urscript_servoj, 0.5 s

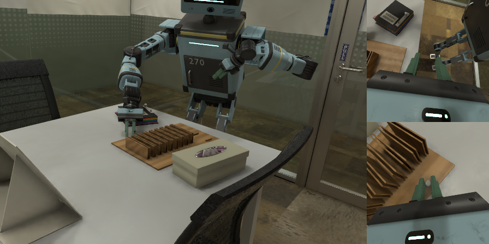R joints 101 16 -104 52 -103 23 16, 746 -97 27, 60 36 -71, 50 -86 -1, 16. L joints 94 64 -60 128 -59 73 -50, 349 155 261, -23 -67 -71, -94 33 -1, 39. Torso joints 407. Base. Camera 1857 594 576, -87 -35 -34, -40 92 7
servoj([1.7676, 0.2861, -1.8065, 0.9024, -1.7965, 0.4058, 0.2857]) # right
rq_move(218) # right
servoj([1.6353, 1.1177, -1.0385, 2.2298, -1.0252, 1.2765, -0.8641]) # left
rq_move(165) # left
set_torso([0.407])
set_base([0.000, 0.000, 0.0000])

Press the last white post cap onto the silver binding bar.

servoj([1.8288, 0.3694, -1.8220, 1.0754, -1.8948, 0.4455, 0.4161]) # right
rq_move(255) # right
servoj([1.6357, 1.1175, -1.0386, 2.2313, -1.0259, 1.2759, -0.8623]) # left
